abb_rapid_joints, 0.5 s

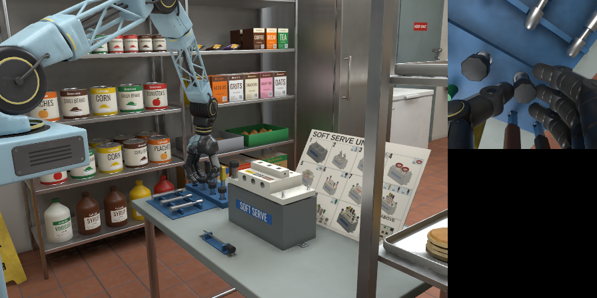R joints -8 60 8 88 -6 33 -89, 772 189 66, -2 6 -100, -28 96 6, 26, tips 0 -23 174, 30 20 176, 0 26 178, -30 20 176. Torso joints 615. Base. Camera -203 -892 527, 69 68 -23, 70 -72 -3
MoveAbsJ [-7.9,59.8,8.2,87.9,-6.3,33.0,-89.0], vmax, fine, tool0;
g_MoveTo 26.0;
Set_thumb [0.0,-23.0,174.3];
Set_index [30.3,20.5,176.3];
Set_middle [0.0,26.3,178.3];
Set_ring [-30.3,20.3,176.3];
Set_torso [615.2];
Set_base [0.0,0.0,0.0];

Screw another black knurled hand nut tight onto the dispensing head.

MoveAbsJ [-3.6,49.7,9.5,92.7,-6.4,38.8,-94.8], vmax, fine, tool0;
g_MoveTo 11.1;
Set_thumb [0.0,-16.0,172.1];
Set_index [30.3,19.6,176.1];
Set_middle [0.0,16.1,176.2];
Set_ring [-30.3,19.4,176.1];
